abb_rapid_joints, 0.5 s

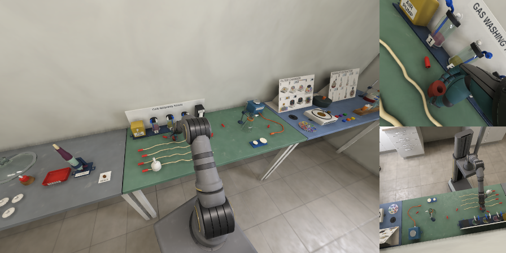R joints 19 49 6 86 16 9 -26, 613 -119 29, 0 0 -100, 99 -11 0, 36, tips 12 11 105, 18 60 106, 3 60 106. Torso joints 546. Base. Camera 11 115 724, 63 -38 -68, -52 -86 0
MoveAbsJ [19.2,49.2,5.5,86.2,16.1,8.5,-25.7], vmax, fine, tool0;
g_MoveTo 35.9;
Set_thumb [12.4,11.4,104.9];
Set_index [18.1,60.0,105.9];
Set_middle [3.5,59.8,105.8];
Set_torso [546.0];
Set_base [0.0,0.0,0.0];

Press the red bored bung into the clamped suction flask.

MoveAbsJ [18.9,47.9,5.1,86.5,16.1,9.4,-25.3], vmax, fine, tool0;
g_MoveTo 16.9;
Set_thumb [13.9,27.7,101.6];
Set_index [17.6,51.9,103.6];
Set_middle [3.3,53.3,104.2];
Set_base [-0.1,0.1,0.0];
